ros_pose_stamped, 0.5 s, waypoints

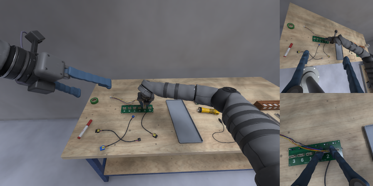R 665 -90 54, 43 -3 -90, -5 -100 0, 21. L 411 130 401, 51 -45 -73, -23 -89 39, 124. Camera 106 -7 618, 77 -6 -63, -8 -100 0
right_pose: {position: {x: 0.6653, y: -0.0900, z: 0.0536}, orientation: {x: 0.975, y: -0.024, z: 0.221, w: 0.008}}
right_gripper: {position: 0.0213}
left_pose: {position: {x: 0.4106, y: 0.1303, z: 0.4007}, orientation: {x: 0.929, y: -0.052, z: 0.286, w: 0.228}}
left_gripper: {position: 0.1240}

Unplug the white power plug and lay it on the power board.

right_pose: {position: {x: 0.6662, y: -0.0886, z: 0.0611}, orientation: {x: 0.975, y: -0.022, z: 0.222, w: 0.006}}
right_gripper: {position: 0.0089}
left_pose: {position: {x: 0.4103, y: 0.1308, z: 0.4009}, orientation: {x: 0.929, y: -0.052, z: 0.287, w: 0.229}}
